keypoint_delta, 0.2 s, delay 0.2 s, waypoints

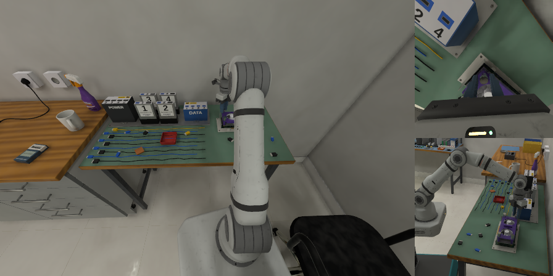R 100 495 715, 0 100 1, 66 -1 75, 26. Camera 590, 0 72 69, 100 0 0

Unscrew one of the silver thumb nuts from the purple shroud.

R501500500524500516473500486
